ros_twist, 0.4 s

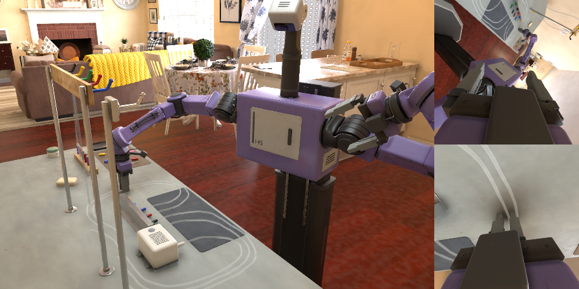R 399 -514 12, -1 0 -100, -25 -97 0, 17. L 290 295 404, 1 -84 -54, 31 -51 80, 94. Base. Camera 1107 625 674, -70 -63 -35, -67 74 0

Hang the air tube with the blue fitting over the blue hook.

right_twist: {linear: {x: 0.000, y: 0.000, z: 0.000}, angular: {x: 0.00, y: 0.00, z: -0.01}}
right_gripper: {position: 0.000}
left_twist: {linear: {x: 0.000, y: 0.000, z: 0.000}, angular: {x: 0.00, y: 0.00, z: 0.00}}
left_gripper: {position: 0.094}
cmd_vel: {linear: {x: 0.000, y: 0.000}, angular: {z: 0.000}}
